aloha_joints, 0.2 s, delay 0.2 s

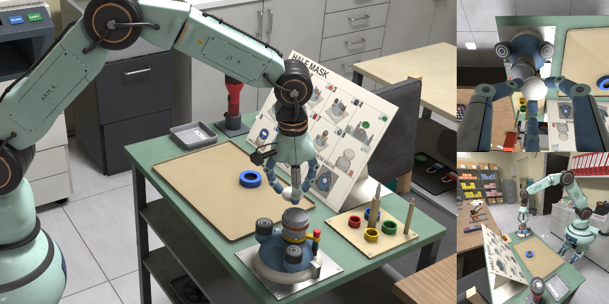R joints 30 27 82 6 58 -92, 492 -284 178, 8 -4 -100, 50 87 1, 41, tips 0 -27 146, 27 15 147, -24 14 147. Torso joints 243. Base. Camera -190 -1086 896, 46 72 -52, 85 -52 3
[0.525, 0.472, 1.425, 0.101, 1.012, -1.613, 0.29, 0.000, -0.027, 0.146, 0.027, 0.015, 0.147, -0.024, 0.014, 0.147, 0.243, 0.000, 0.000, 0.000]

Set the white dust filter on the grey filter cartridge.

[0.564, 0.564, 1.284, 0.089, 1.148, -1.655, 0.19, 0.000, -0.023, 0.145, 0.021, 0.012, 0.145, -0.019, 0.011, 0.145, 0.243, 0.000, 0.000, 0.000]
